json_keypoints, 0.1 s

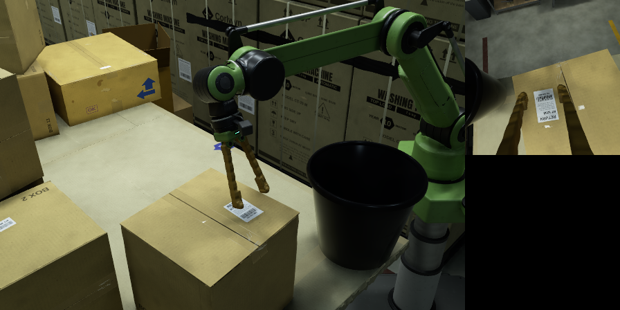R 707 582 1265, -29 28 -91, 70 71 0, 65. Camera 713 1433 1912, 3 -84 -54, -100 -3 -2
{"arm": {"points": [742.0, 547.6, 1375.2, 677.1, 551.2, 1265.6, 737.3, 611.8, 1265.3]}}

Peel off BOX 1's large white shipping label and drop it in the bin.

{"arm": {"points": [715.8, 573.8, 1373.3, 670.6, 557.6, 1255.4, 731.1, 617.8, 1254.8]}}
